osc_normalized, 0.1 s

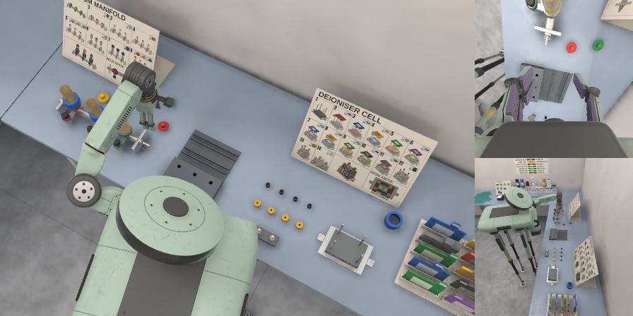R 564 254 234, 0 1 -100, 100 -3 0, 71. Base. Camera -153 -246 1771, 38 12 -92, 25 -97 -2

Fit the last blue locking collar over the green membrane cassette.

[-0.015, -0.153, -0.005, 0.000, 0.001, 0.082, -0.19, 0.000, 0.000, 0.000]
